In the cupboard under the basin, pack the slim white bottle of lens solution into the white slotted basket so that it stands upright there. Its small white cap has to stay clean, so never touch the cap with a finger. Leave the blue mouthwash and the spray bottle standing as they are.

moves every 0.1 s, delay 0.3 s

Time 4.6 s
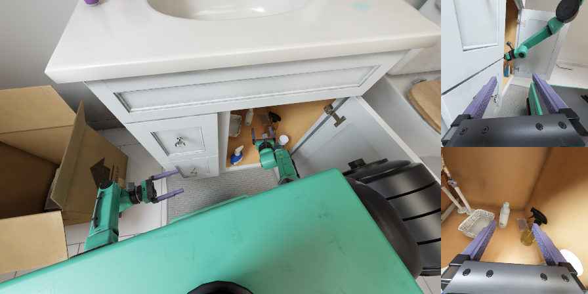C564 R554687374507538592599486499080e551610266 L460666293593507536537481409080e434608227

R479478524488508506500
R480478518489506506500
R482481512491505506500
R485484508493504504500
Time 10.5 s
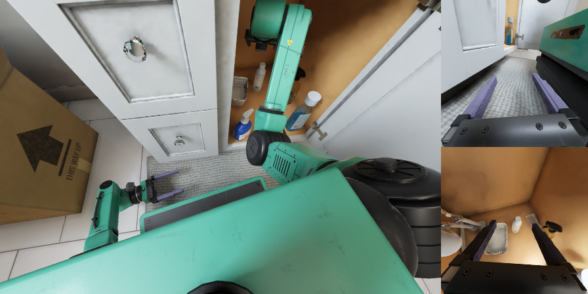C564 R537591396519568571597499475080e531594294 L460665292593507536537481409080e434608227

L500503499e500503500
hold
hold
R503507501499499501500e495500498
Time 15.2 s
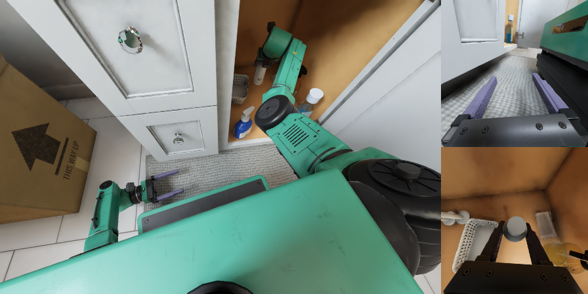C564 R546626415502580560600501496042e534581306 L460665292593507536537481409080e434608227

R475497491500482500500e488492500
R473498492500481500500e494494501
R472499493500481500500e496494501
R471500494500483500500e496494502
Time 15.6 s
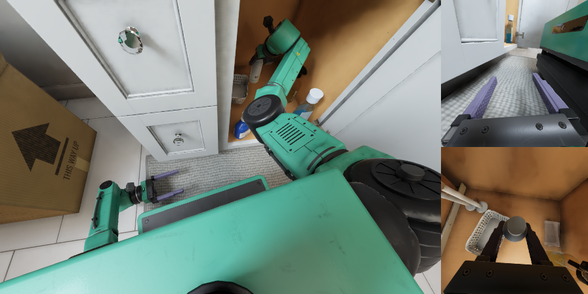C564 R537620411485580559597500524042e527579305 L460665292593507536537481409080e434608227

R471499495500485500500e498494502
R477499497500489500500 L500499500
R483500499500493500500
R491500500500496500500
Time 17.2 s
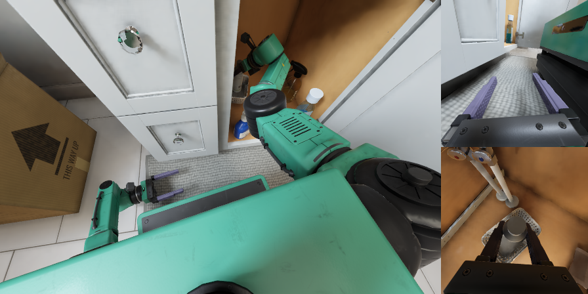C564 R517633407463580548580500560042e527576306 L460665292593507536537481409080e434608227

hold
hold
R500499500500500500538
hold
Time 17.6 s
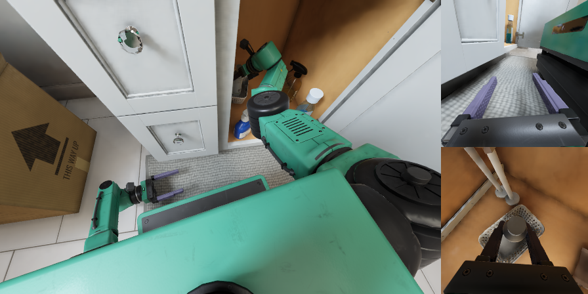C564 R517637407464580548580500560042e528576306 L460665292593507536537481409080e434608227

hold
hold
R502496498
R504492495
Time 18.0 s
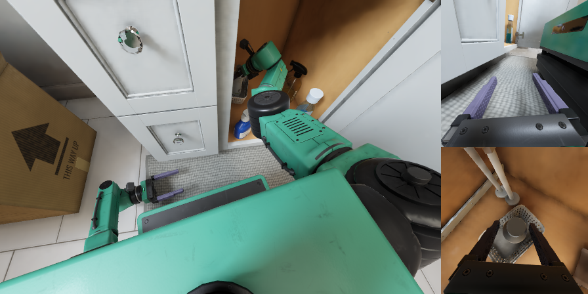C564 R517637407464580548580500560080e528576307 L460665292593507536537481409080e434608227

R508484491
R514474487
R519466486
R524462488
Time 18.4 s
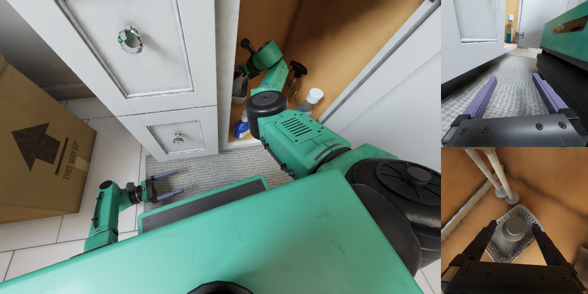C564 R518636407464580548580500560080e526576306 L460665292593507536537481409080e434608227

R528463493
R529467499
R525474503
R518483504
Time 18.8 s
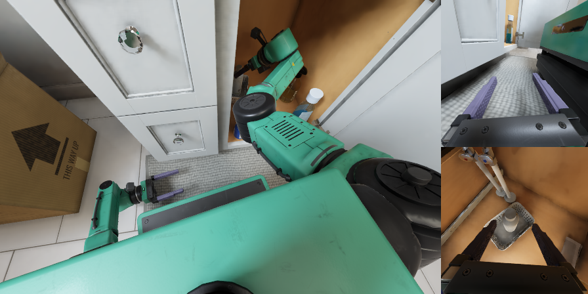C564 R526622401464580549580500560080e520575304 L460665292593507536537481409080e434608227

R510491504
R504496502
R501498500
hold
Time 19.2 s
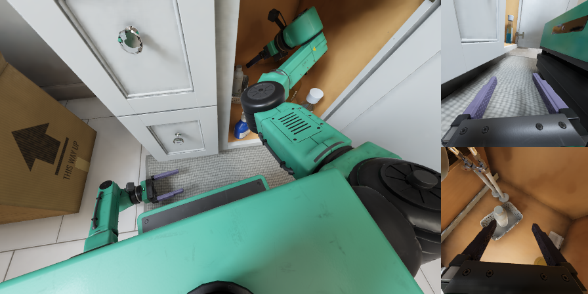C564 R537612402464580548580500560080e525571308 L460665292593507536537481409080e434608227

hold
hold
hold
hold
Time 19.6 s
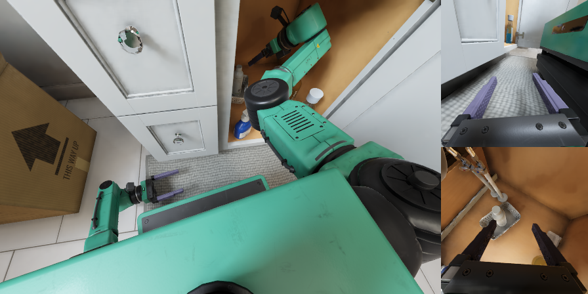C564 R538611403464580548580500560080e526570308 L460665292593507536537481409080e434608227

hold
hold
hold
hold
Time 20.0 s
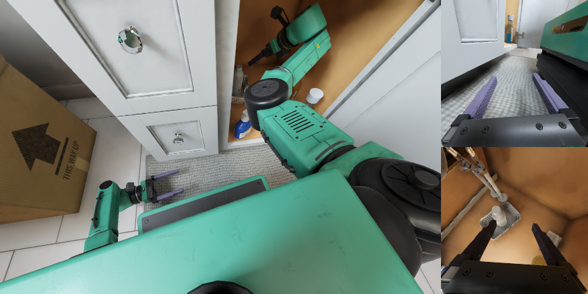C564 R538611403464580548580500560080e526571308 L460665292593507536537481409080e434608227

hold
hold
hold
hold
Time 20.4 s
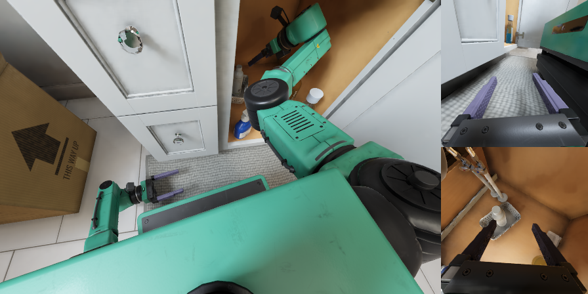C564 R538611403464580548580500560080e526571308 L460665292593507536537481409080e434608227

done
